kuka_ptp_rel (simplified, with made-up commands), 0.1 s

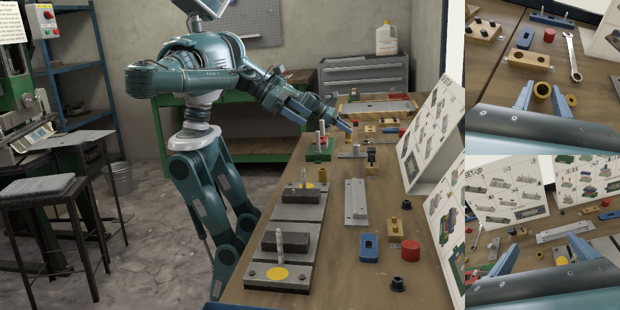R joints 113 87 -123 134 35 -51 -112, 469 -332 225, 81 1 -59, 1 -100 -1, 96. L joints 39 42 -67 102 3 -58 -110, 562 188 36, 80 -1 -60, -2 -100 0, 36. Torso joints 462. Base. Camera 665 -1473 502, -34 89 -31, 94 32 -12

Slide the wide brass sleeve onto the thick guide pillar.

L: PTP_REL {A1 0.02, A2 -0.16, A3 -0.02, A4 -0.06, A5 -0.04, A6 -0.11, A7 0.00}
L: GRIP(0.0)
